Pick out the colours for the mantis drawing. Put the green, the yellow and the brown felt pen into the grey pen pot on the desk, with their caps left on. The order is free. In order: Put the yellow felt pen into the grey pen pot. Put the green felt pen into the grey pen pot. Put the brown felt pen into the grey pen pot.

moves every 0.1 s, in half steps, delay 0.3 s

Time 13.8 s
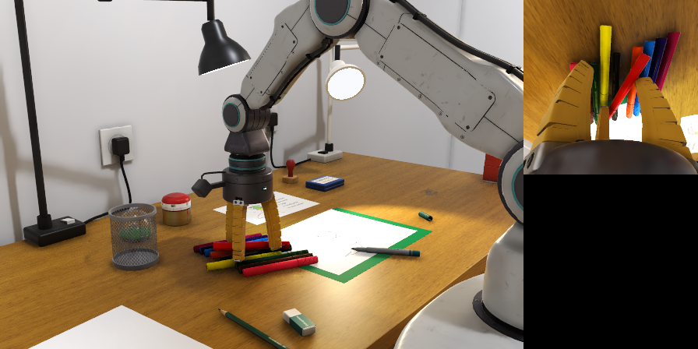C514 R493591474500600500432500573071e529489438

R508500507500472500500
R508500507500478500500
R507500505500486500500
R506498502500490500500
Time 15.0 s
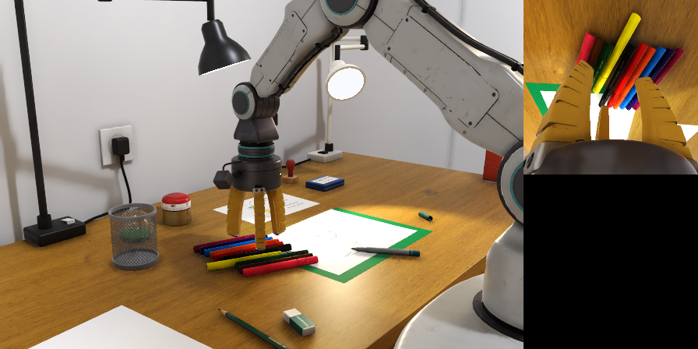C514 R496586477500600500409500541071e533485438

hold
hold
R500500500
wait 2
R514502503500484500500
R529502508498470499500
R534502511498466499500
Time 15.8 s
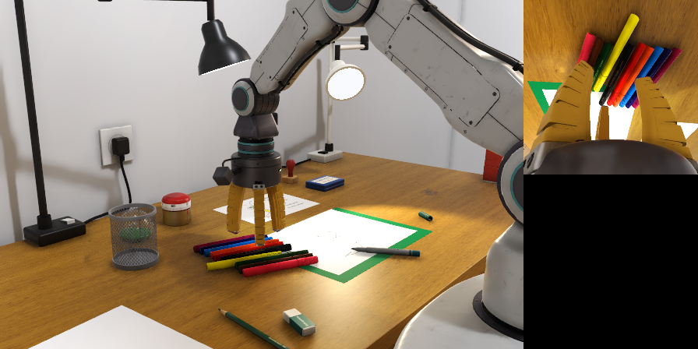C514 R496585477500600500409500541071e533485438

R534502511498466499500
R533502510498466499500
R532504512498466499500
R533504510498466499500
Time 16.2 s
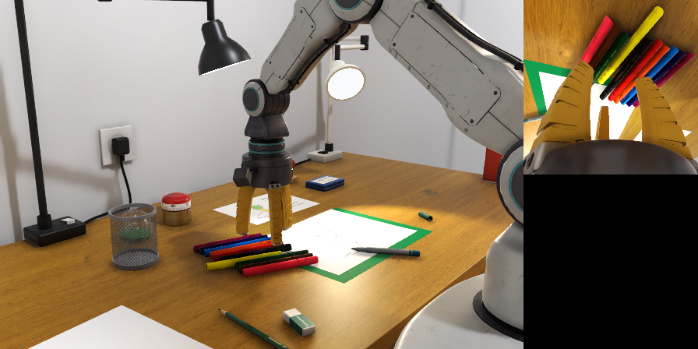C514 R502586478501600499402501521071e535484439

R533502510498466499500
R533502510498466499500
R534502511498466499500
R533502510497466501500
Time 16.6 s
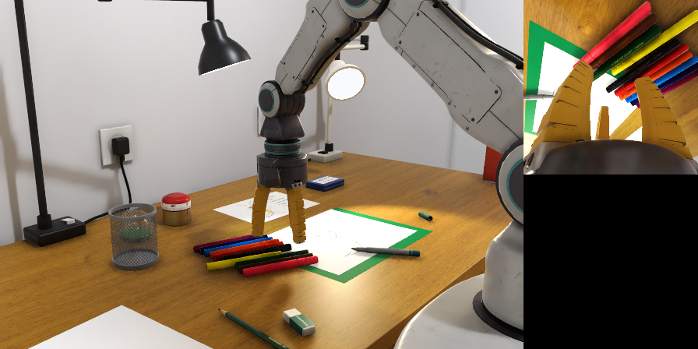C514 R509586481502600498400502495071e539483441

R531506509496466501500
R526520510496472499500
R521532508497478501500
R509528503
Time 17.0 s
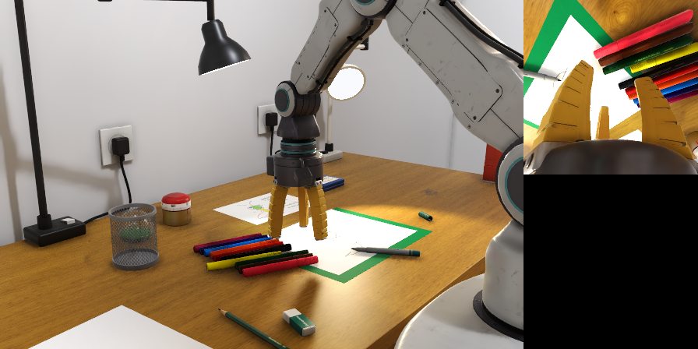C514 R516587483502600497405501468071e543482443

R501518498500496500500
R492508497
R485502494
R478500490
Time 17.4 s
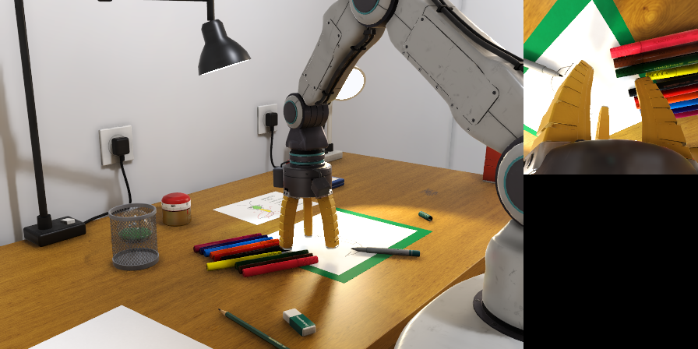C514 R520593484503600495410501456071e544485446

R476496489
R483484494
R487474495500502500487
R466476483502502501500
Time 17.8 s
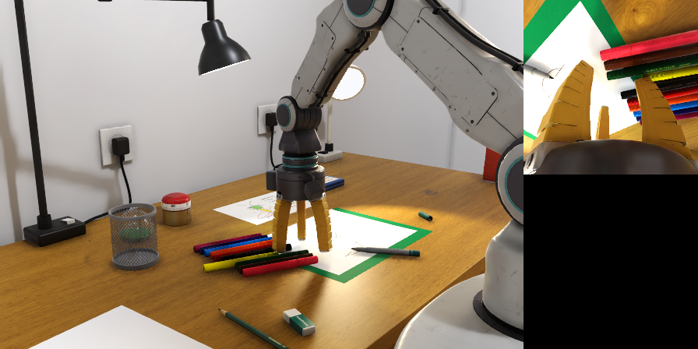C514 R516593482503600496411501455071e541486446

R436486470504502501476
R419494464504504501500
R416498463502504501470
R416498463502504501500
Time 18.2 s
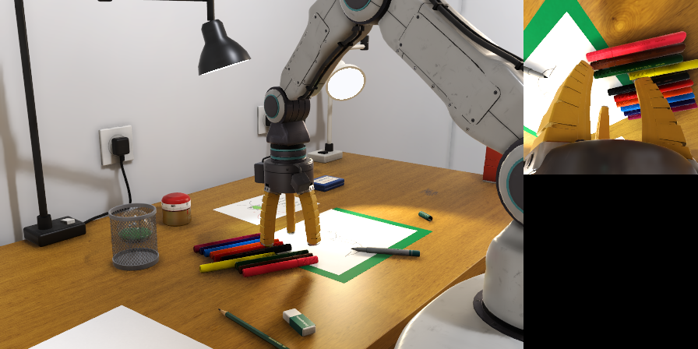C514 R509589479503600497410501456069e539484443

R416500463503504503485
R413500459503506503500
R414500460503508503500
R447500476
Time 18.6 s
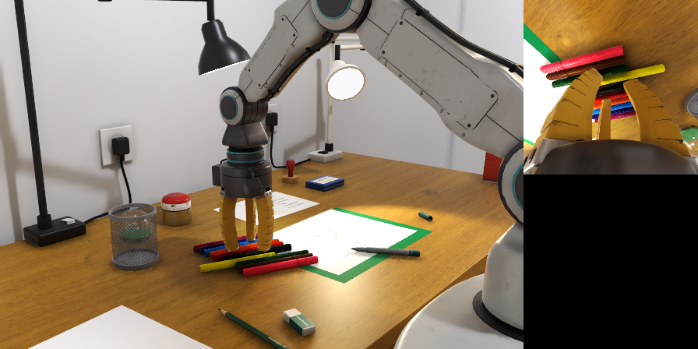C514 R490588471502600498409501459037e530487437

hold
R502498501
hold
hold
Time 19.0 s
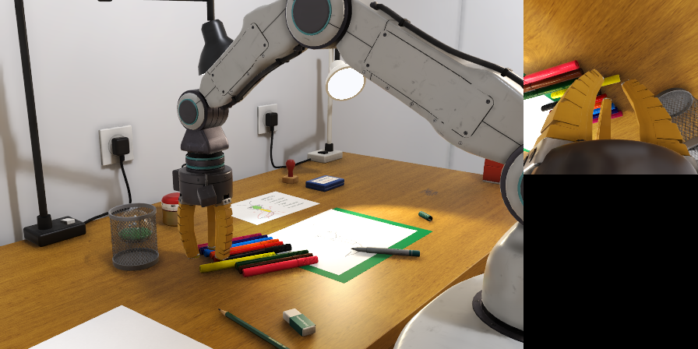C514 R475588464501600500407500463036e521492431

hold
R491514495500498500494
R481530489500496500500
R486536493500496500500
R496532499
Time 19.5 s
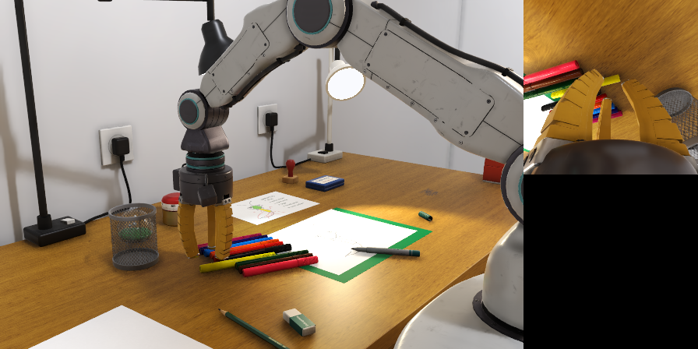C514 R476588464500600500407500463036e521492431

R502522501
R502508501500500500477
R502506501
hold
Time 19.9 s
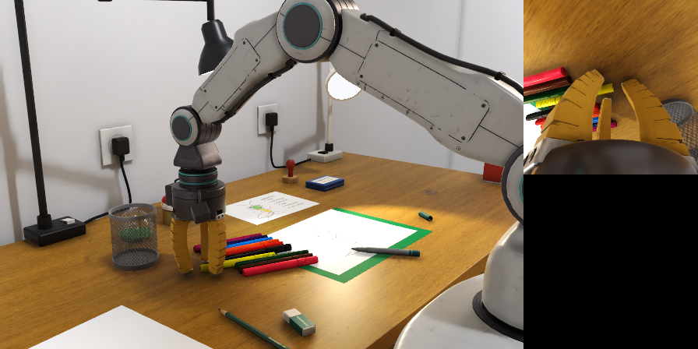C514 R473595463500600500408500461033e518497432

hold
hold
R496478499
R489452496501502503500
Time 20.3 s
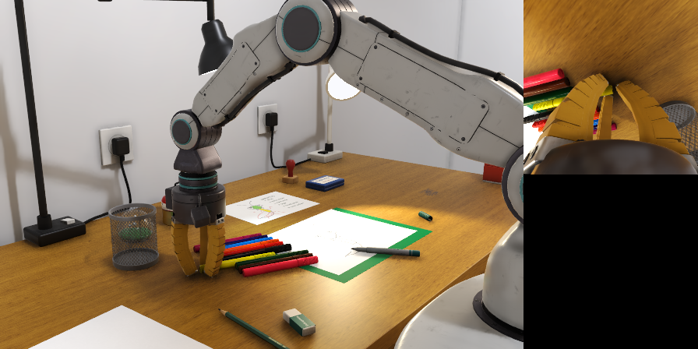C514 R472596463500600500408500460016e517497432

R478436503509510512506
R472434511511518521500
R469432514514522524500
R469432514514522526500
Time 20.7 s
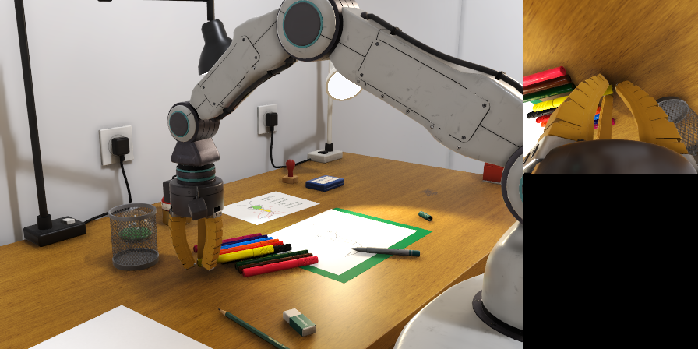C514 R471591462499600500408500461015e518495430

R471434515511522528500
R470434517511522529500
R470438517511520529500
R471444515509520529500
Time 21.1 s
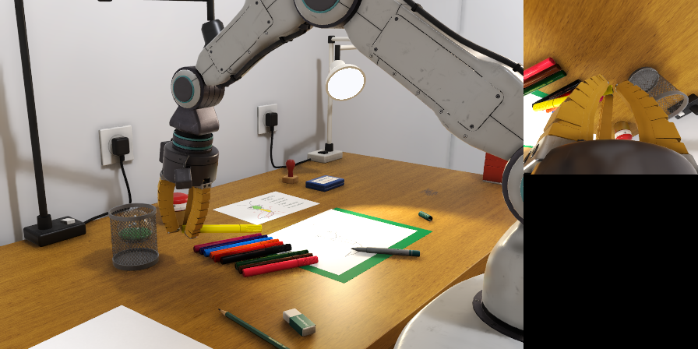C514 R464576465483598511404486475015e524484426

R471448515508520531500
R471452515507520532500
R471454515505518532500
R469456516505518532500
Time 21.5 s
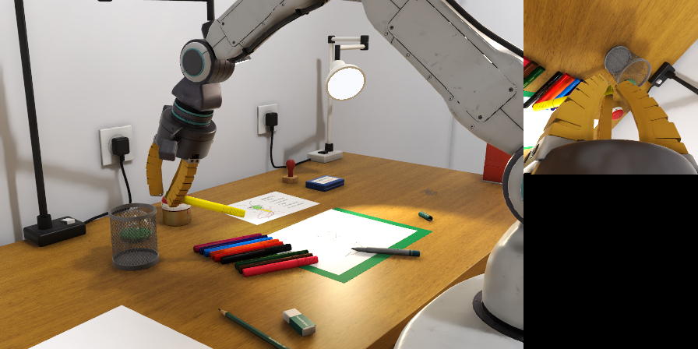C514 R458563468465591523406466489015e529477422

R469460514503518533500
R471462515503516533500
R471466515503514533500
R471468515502514535500
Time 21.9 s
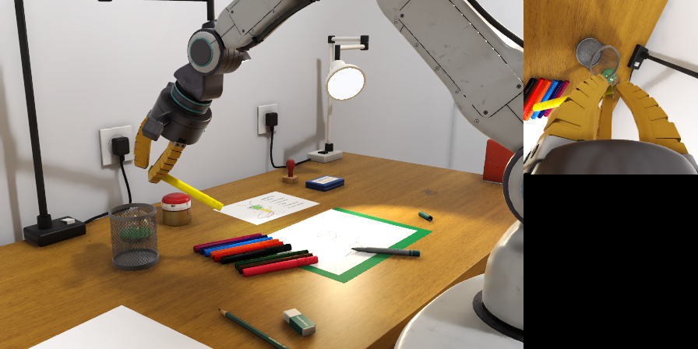C514 R451552471448579533417445500015e532473420

R471470515500514536500
R471470515500512536500
R472472513500512536500
R474474514498510535500
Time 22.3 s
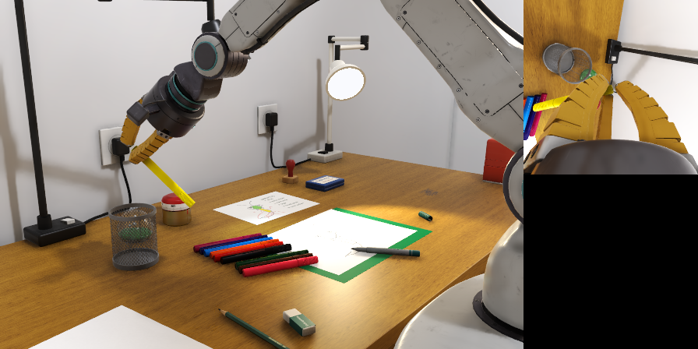C514 R444545475434563542434425508015e532473419

R473474516498508535500
R474476514498508535500
R484486509498504523500
R497494503
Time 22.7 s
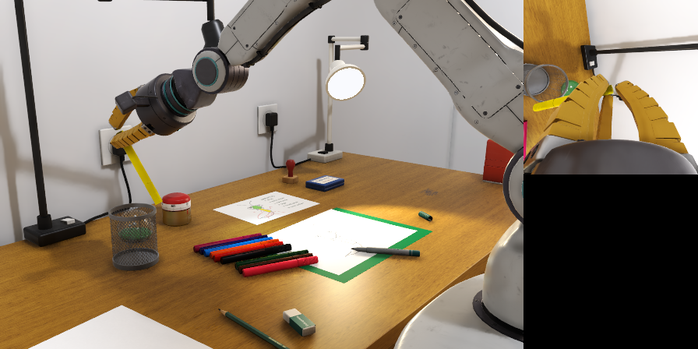C514 R437538478424544548458411514015e531474420

hold
hold
hold
hold
